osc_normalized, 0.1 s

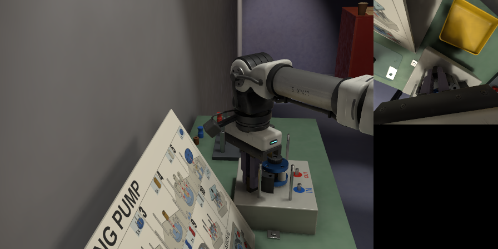R 654 60 938, -1 0 -100, 69 -72 0, 11. Base. Camera 645 715 1348, 19 -90 -40, -98 -18 -5

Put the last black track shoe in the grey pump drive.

[0.000, 0.000, 0.000, 0.000, 0.000, 0.000, 0.53, 0.000, 0.000, 0.000]
